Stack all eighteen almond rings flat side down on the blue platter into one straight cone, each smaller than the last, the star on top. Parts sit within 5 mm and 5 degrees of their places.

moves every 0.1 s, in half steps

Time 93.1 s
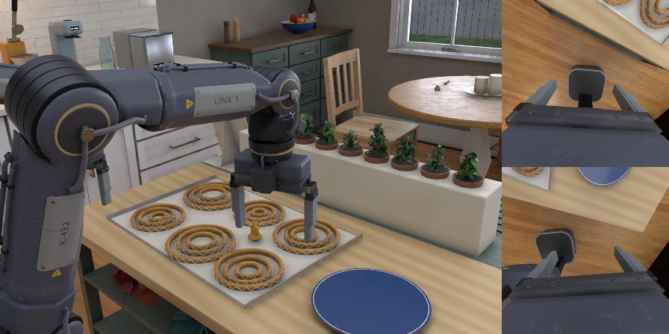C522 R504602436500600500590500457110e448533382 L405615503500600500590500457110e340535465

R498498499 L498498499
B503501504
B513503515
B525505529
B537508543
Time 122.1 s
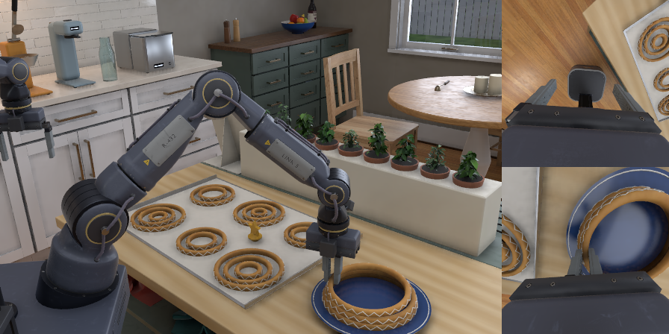C522 R539671499500600500590500457012e479562507 L347615571500600500600500508110e309535506

hold
hold
hold
hold
R497482496
R496464500500502500500
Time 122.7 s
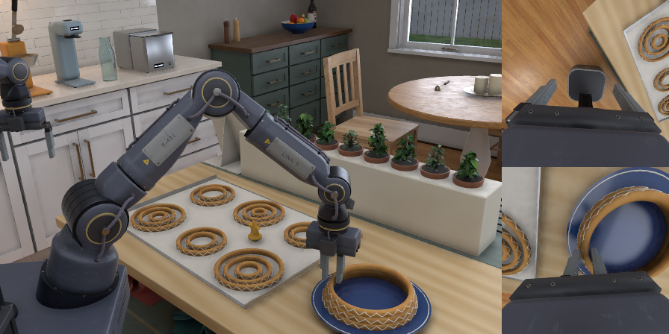C522 R538668499500600500590500457022e478561507 L347615571500600500600500508110e309535506

R484454509500506500500
R468456522500510500500
R447464540500514500500
R432474552500520500500
R423484559500524500500
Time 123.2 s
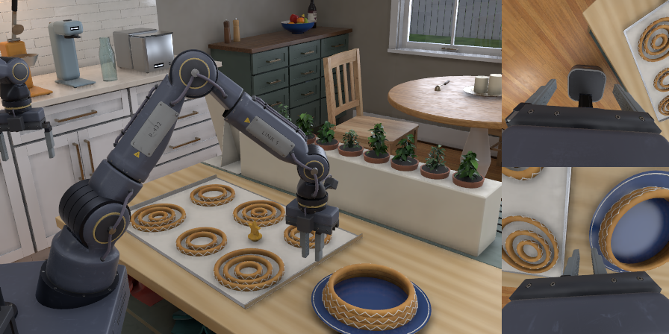C522 R526659509500600500584500445022e468551508 L347615571500600500600500508110e309535506

R423492559500524500500
R421498560500522500500e453474516
R421502560500522500500
R422504561500524500500
R420508561499524502500
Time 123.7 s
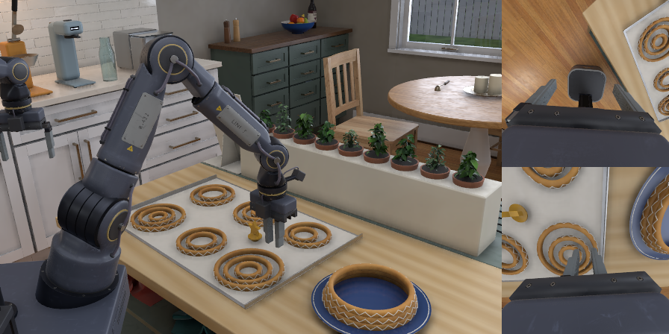C522 R505660526501600500570500428022e455543511 L347615571500600500600500508110e309535506

R422512558499522502500
R421516560502524501500
R428518554502522501500
R432522550500520500500
R444524541500516500500
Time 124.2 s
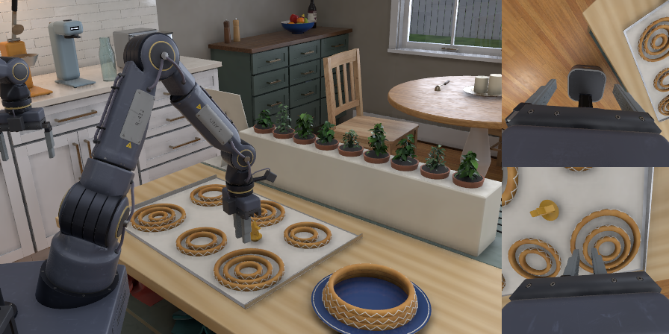C522 R486665541500600500554500416022e446543519 L347615571500600500600500508110e309535506

R455526533502512501500
R471524521502508501500
R484520509500504500500
R492512502
R496504500
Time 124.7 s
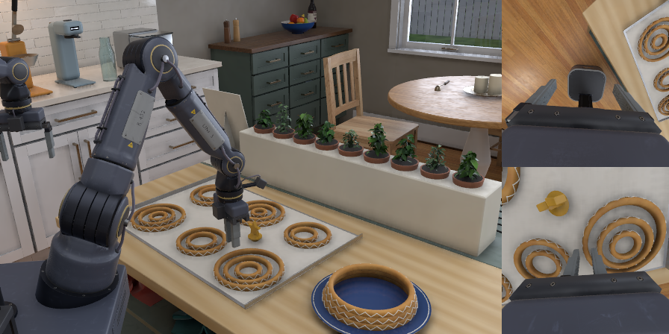C522 R480671545500600500549500413022e444546525 L347615571500600500600500508110e309535506

hold
hold
R501516498
R501532498
R501534498
R499526497
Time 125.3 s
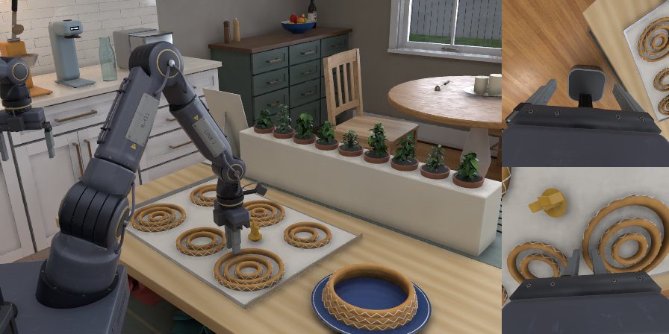C522 R481676546500600500549500413022e447549528 L347615571500600500600500508110e309535506

R499518497
R499512497
hold
hold
hold
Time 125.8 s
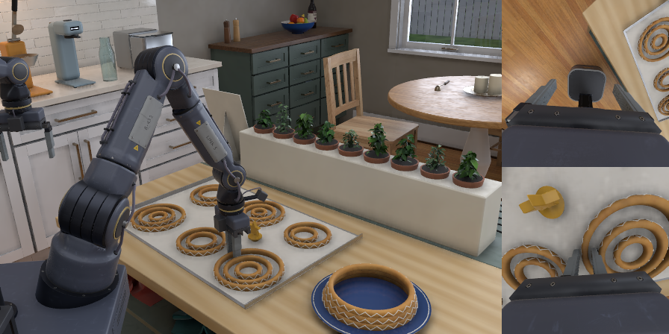C522 R481680545500600500549500413022e448551530 L347615571500600500600500508110e309535506

R498498499500502500478
hold
hold
hold
hold
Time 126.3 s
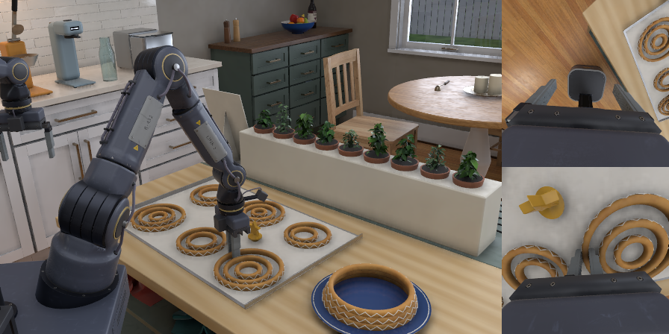C522 R481680545500600500549500413013e448551530 L347615571500600500600500508110e309535506

hold
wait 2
R499480497
R502462496
R513450489
R531448480
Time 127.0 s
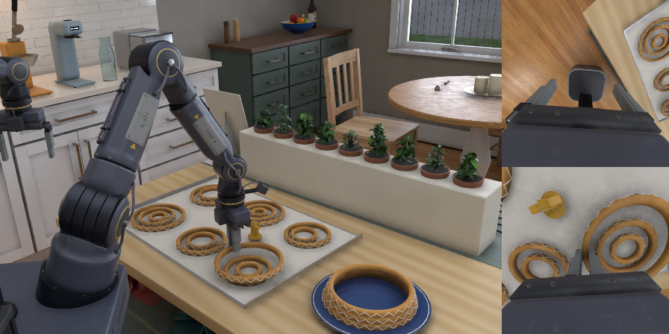C522 R482673545500600500549500413012e446547526 L347615571500600500600500508110e309535506

R554450467
R572456459e518490471
R582462453e526498477
R588468450e533504481
R585474448e534510487
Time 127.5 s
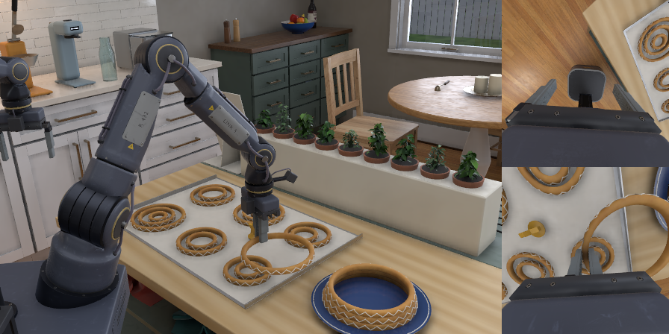C522 R501662534500600500549500413012e452545518 L347615571500600500600500508110e309535506

R587476447e537516490
R586480449e540522494
R586484449e544528498
R588488450
R588492450
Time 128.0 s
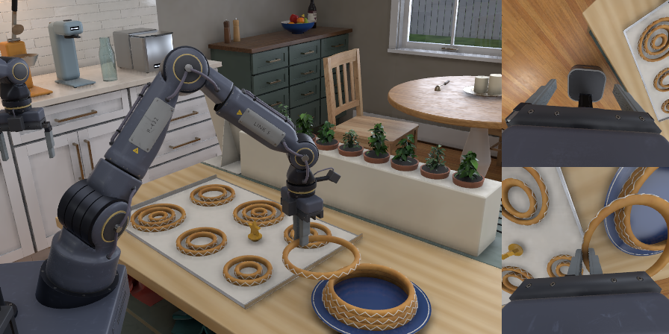C522 R525658520499600500549500413012e464551516 L347615571500600500600500508110e309535506

R584496449
R574500455
R564506461
R553512469
R535514478
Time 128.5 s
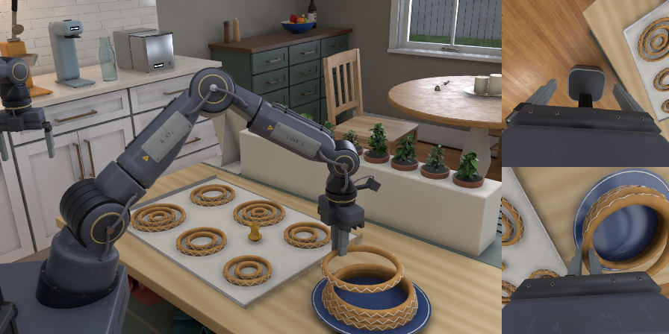C522 R545659509499600500549500413012e477563514 L347615571500600500600500508110e309535506

R519514485
R508510493
R501504498
R498500499
hold
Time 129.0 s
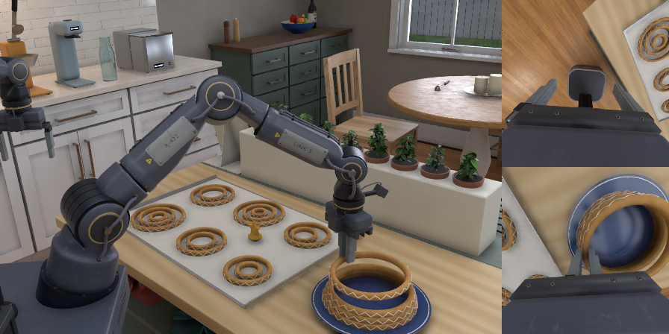C522 R548662508500600500549500413012e479566513 L347615571500600500600500508110e309535506

hold
R499510497
R499522497
R498522499
R496516498
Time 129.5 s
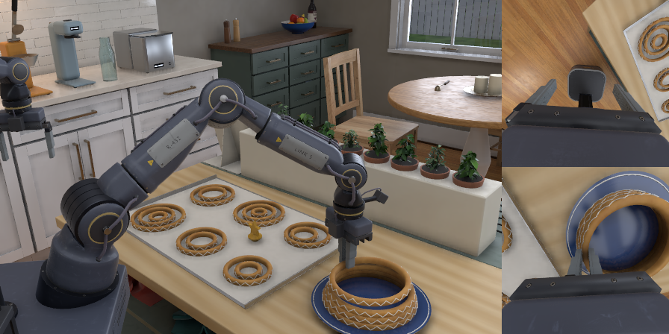C522 R548666508500600500549500413012e480568514 L347615571500600500600500507110e309535506

R497510496
R499506497500500500510
hold
hold
hold
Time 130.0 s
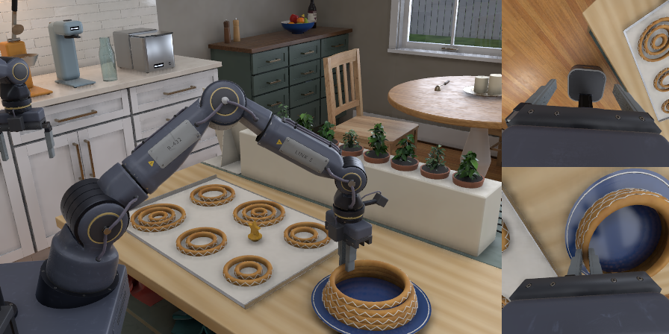C522 R548668508500600500549500413016e481569514 L347615571500600500600500508110e309535506

hold
hold
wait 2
R499482497
R496464500
R478458511
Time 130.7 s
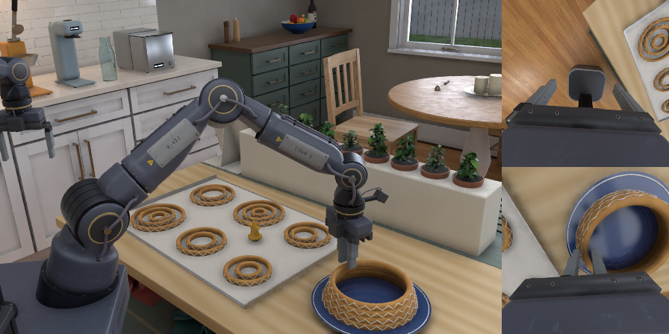C522 R548664508500600500549500413022e480567513 L347615571500600500600500508110e309535506

R455462526
R433468541
R418478552e439448517
R411486557e440454515
R411492557e443458508
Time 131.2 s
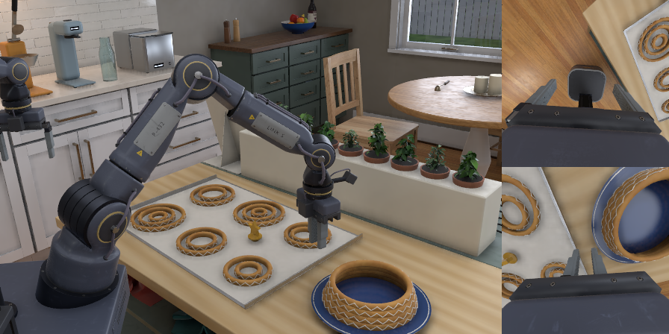C522 R530657520500600500549500413022e466554516 L347615571500600500600500508110e309535506

R409494556e445462505
R409496556e448468504
R408498558e448470504
R412500555
R410502558
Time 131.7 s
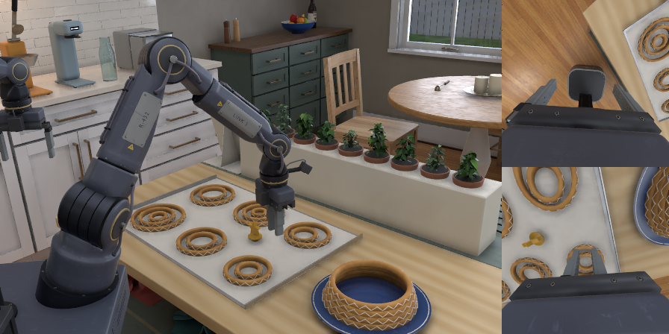C522 R506657536500600500549500413022e452545517 L347615571500600500600500508110e309535506

R410502558
R409502556
R409504556
R411506557
R408508558
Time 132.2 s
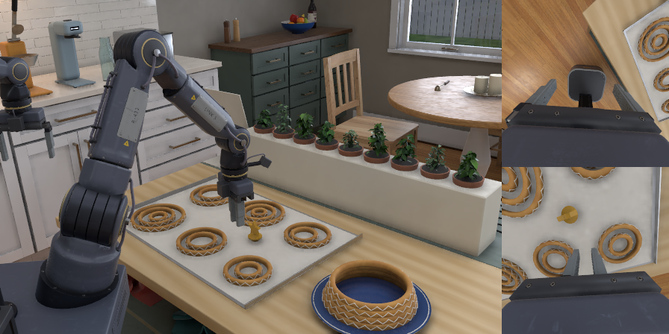C522 R481658552500600500549500413022e440541520 L347615571500600500600500508110e309535506

R409508556
R411508557
R410510558
R408512558e441514534
R411514557
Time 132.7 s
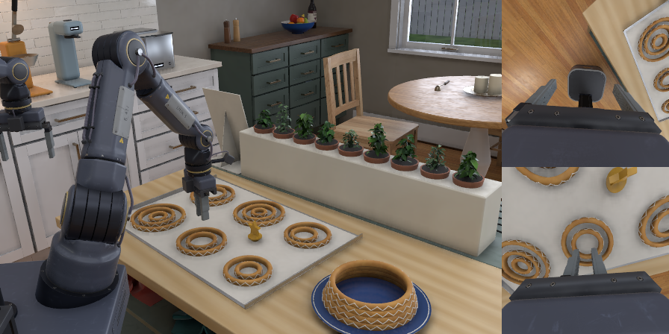C522 R457662568500600500549500413022e426543528 L347615571500600500600500508110e309535506

R414516556
R415518552
R422518549
R435520540
R447520531
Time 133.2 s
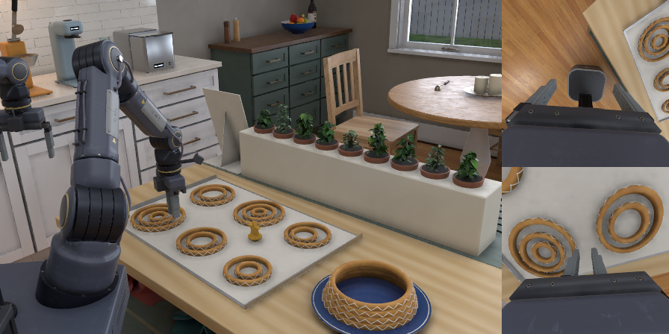C522 R436667582500600500549500413022e412549536 L347615571500600500600500508110e309535505

R464518521
R477516513
R488512505
R497506501
hold
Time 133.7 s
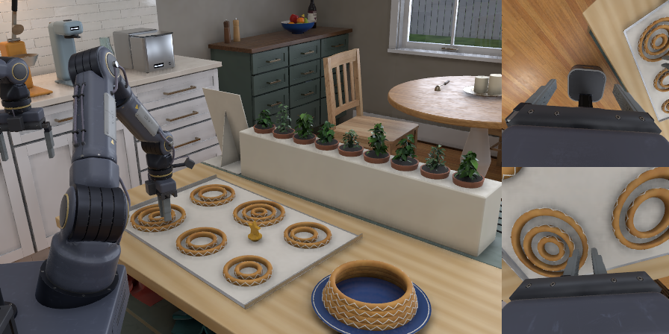C522 R430671586500600500549500413022e409552539 L347615571500600500600500508110e309535505

hold
hold
R501514498
R501530498
R501534498
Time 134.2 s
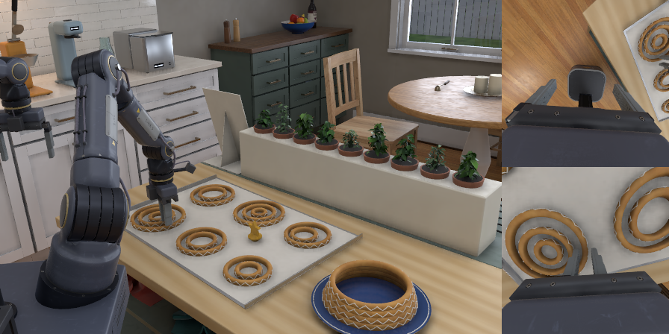C522 R430675586500600500549500413022e410554541 L347615571500600500600500508110e309535505

R501526498
R501520498
R498512499
R498504499
hold
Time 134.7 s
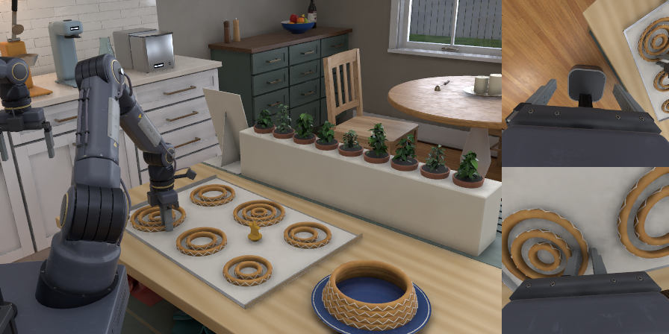C522 R430680586500600500549500413022e410557544 L347615571500600500600500508110e309535505

R501498498501500498478
hold
hold
hold
hold
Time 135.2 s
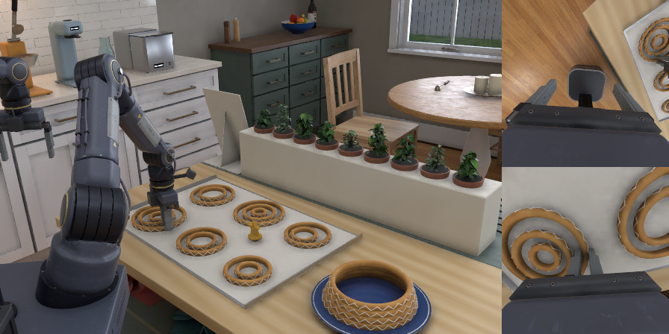C522 R431679586501600500549500413013e410557544 L347615571500600500600500508110e309535505

hold
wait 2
R499482497
R503464495
R513450484502504501500
R530448469500512500500
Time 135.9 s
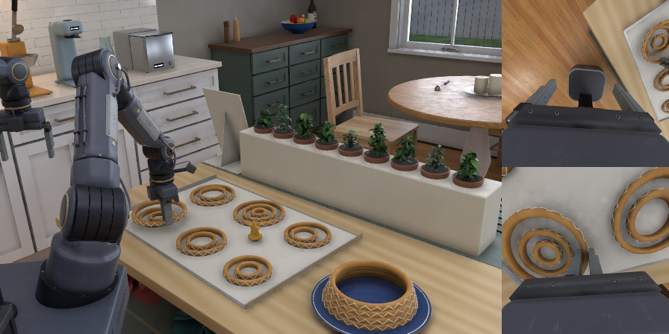C522 R432673584500600501548500412012e410553540 L347615571500600500600500508110e309535505

R551454450499518502500
R567460434500524500500
R574468426500526500500
R577472423500528500500
R580476422500528500500
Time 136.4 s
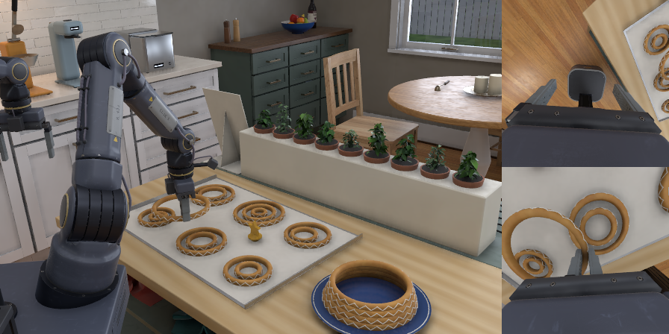C522 R450663567500600500527501404012e420543528 L347615571500600500600500508110e309535506

R576478425500528500500e533480468
R577480423498528499500
R577482423498528499500
R578484422500528500500
R578486422500528500500
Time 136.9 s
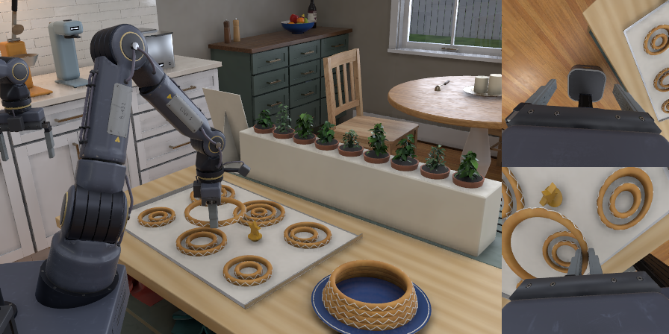C522 R471658547499600500501500400012e431538519 L347615571500600500600500508110e309535506

R578486422501528498500
R580486422501528498500
R578488422500528500500
R577490423498528499500
R579490424498528499500
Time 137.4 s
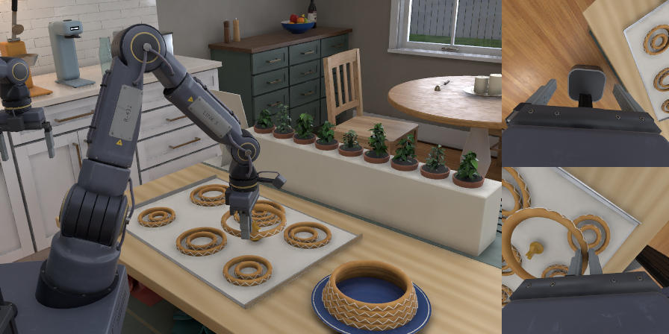C522 R492656526500600500475500403012e442538513 L347615571500600500600500508110e309535506

R578492422500528500500
R577492423501528498500
R578494422501528498500
R578494422500528500500
R577496423500528500500
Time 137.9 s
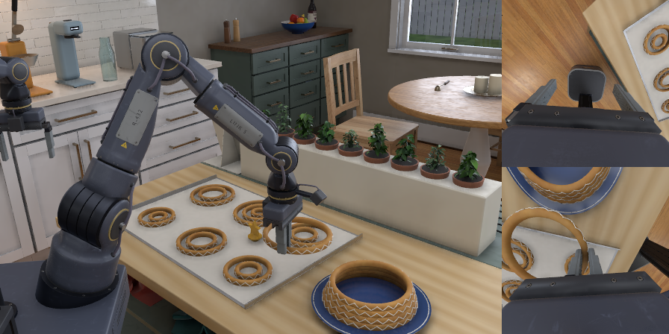C522 R514654505499600500450500413012e455545513 L347615571500600500600500508110e309535506

R578498422501530498500
R577500423501528498500
R574502426501526498500
R567506434499524497500
R556508442499522497500
